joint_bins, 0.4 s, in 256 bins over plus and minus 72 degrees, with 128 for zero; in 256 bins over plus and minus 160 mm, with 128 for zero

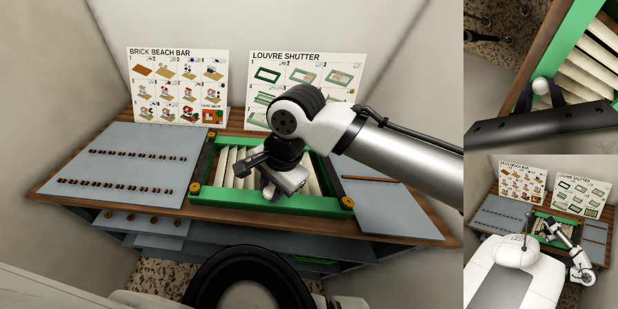R joints 89 111 -54 142 130 -93 102, 471 -28 894, 1 -1 -100, 65 76 0, 30. Torso joints 447. Base. Camera 248 18 1240, 68 16 -72, 22 -97 0

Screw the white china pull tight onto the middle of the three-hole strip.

128 128 128 128 128 128 202 105 129 128 128 128
